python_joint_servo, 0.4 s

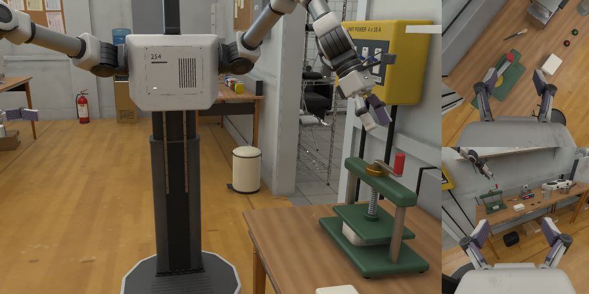R joints 125 43 79 62 -79 48, 630 -367 388, 39 92 -7, 91 -40 -9, 96. L joints 136 17 84 121 28 -113, 713 450 376, 48 34 -81, 58 -82 0, 70. Torso joints 772. Camera 1516 -62 594, -94 16 -30, 16 99 0
right.servo_j([2.177, 0.745, 1.376, 1.084, -1.373, 0.846])
right.gripper.move(0.096)
left.servo_j([2.381, 0.301, 1.461, 2.120, 0.484, -1.971])
left.gripper.move(0.070)
torso.move(0.772)

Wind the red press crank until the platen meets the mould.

right.servo_j([2.178, 0.746, 1.378, 1.083, -1.371, 0.846])
left.servo_j([2.390, 0.295, 1.466, 2.136, 0.490, -1.981])
